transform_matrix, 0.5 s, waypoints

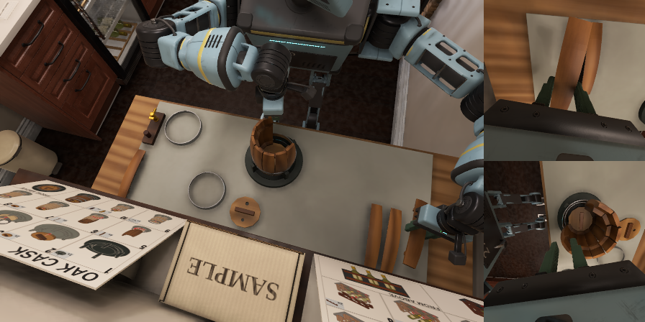R 403 -9 274, -10 4 -99, 98 19 -9, 24. L 607 441 124, 10 -10 -99, -19 -98 8, 37. Base. Camera 790 72 929, -31 -19 -93, -27 96 -11
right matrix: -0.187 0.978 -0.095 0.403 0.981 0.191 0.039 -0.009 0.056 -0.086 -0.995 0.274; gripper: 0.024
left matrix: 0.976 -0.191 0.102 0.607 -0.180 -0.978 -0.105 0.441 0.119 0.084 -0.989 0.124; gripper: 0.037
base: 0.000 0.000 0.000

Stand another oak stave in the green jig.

right matrix: 0.481 0.858 -0.178 0.406 0.869 -0.442 0.222 0.040 0.112 -0.261 -0.959 0.299
left matrix: 0.712 -0.658 0.247 0.530 -0.503 -0.723 -0.474 0.334 0.491 0.213 -0.845 0.163; gripper: 0.028
